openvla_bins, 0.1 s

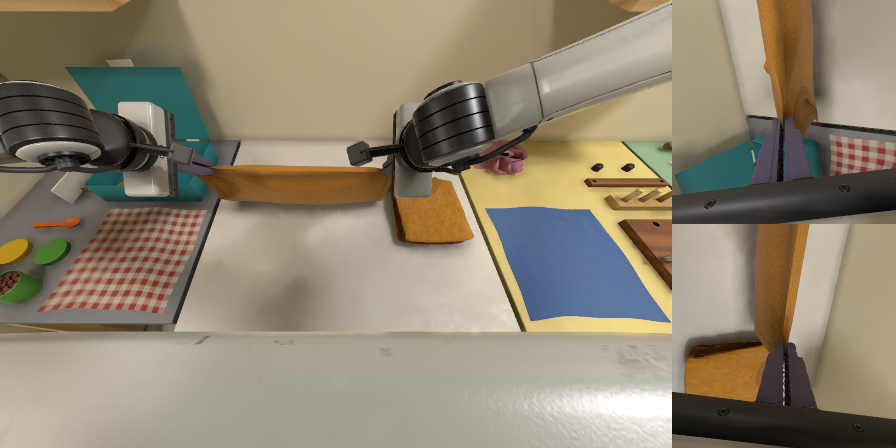R 112 -116 474, 0 -9 100, 1 -100 -9, 3. L -276 -119 476, 0 -9 100, -1 100 9, 4. Base. Head 0 57. Camera 1323, 0 -54 -84

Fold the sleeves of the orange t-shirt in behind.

128 129 128 128 128 128 0 128 129 128 128 128 128 0 128 128 128 128 128
